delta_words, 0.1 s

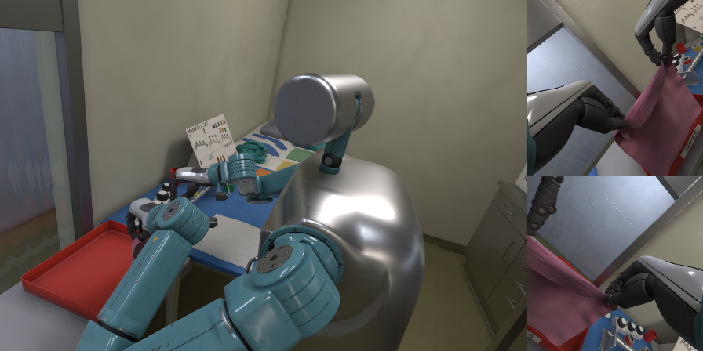R -169 459 750, -37 92 10, -89 -39 23, 0, tips 14 39 125, 22 50 125, 4 49 127. L -207 459 580, -30 92 26, 70 40 -59, 0, tips 14 -39 125, 21 -48 125, 4 -48 125. Base. Camera 724, 7 41 91, 98 -17 0

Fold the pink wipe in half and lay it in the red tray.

Rt506536482i497479489m500487492 L right 0t505465482i497522489m501511494 B500500500
